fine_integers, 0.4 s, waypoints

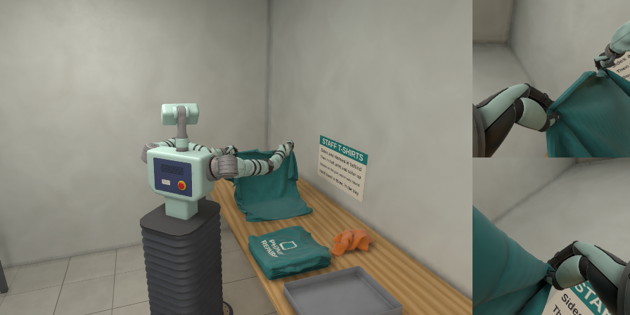R 812 -321 338, 75 0 -67, 67 0 75, 0, tips 14 36 103, 18 46 105, 3 43 103. L 535 -39 339, 70 -25 -67, -69 -1 -72, 0, tips 14 -39 102, 19 -47 105, 4 -46 103. Base. Camera -1220 -933 960, 85 43 -31, 45 -89 -1
81222,-32112,33813,17173,17282,7723,0,1374,3610,10251,1754,4628,10527,309,4344,10326,53519,-3923,33920,-17177,19037,-10099,0,1365,-3898,10156,1944,-4685,10489,396,-4596,10346,0,0,0

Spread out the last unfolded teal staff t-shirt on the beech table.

81237,-32145,33832,17178,17275,7715,1,1508,5049,9542,1657,3219,9905,380,4053,10226,53574,-3902,33908,-17193,19013,-10115,0,1478,-5064,9617,1707,-3548,9975,410,-4252,10200,-9,-13,3
